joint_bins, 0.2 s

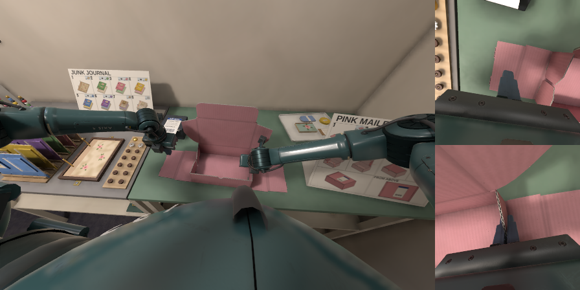R joints 82 21 -123 99 -140 57 101, 482 -76 23, 48 3 -88, 6 -100 0, 2. L joints 83 59 -108 109 -112 63 58, 447 280 82, 19 2 -98, 2 -100 -1, 0. Torso joints 453. Base. Head 9 50. Camera 104 12 577, 64 10 -76, 16 -99 0

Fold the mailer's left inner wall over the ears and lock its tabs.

128 128 128 128 128 128 128 0 119 125 127 90 160 126 80 0 128 128 128 128 128 128
